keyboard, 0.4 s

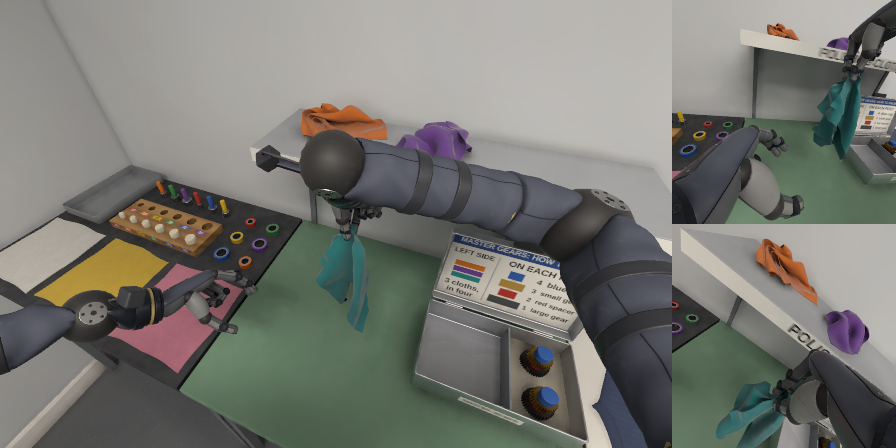R 24 367 382, 0 100 0, 40 0 92, 1, tips 14 34 126, 23 49 125, 8 51 127, -11 43 56, -22 42 51. L -183 500 302, 73 68 -9, -21 9 -97, 65, tips 15 -7 124, 23 -87 126, 6 -86 125, -10 -40 66, -22 -40 59. Head 0 43. Camera 721, 0 68 73, 100 0 0

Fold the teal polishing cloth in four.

R> d8 r43 s4 e7 x1 L> d7 f4 s3 k3 q4 l7
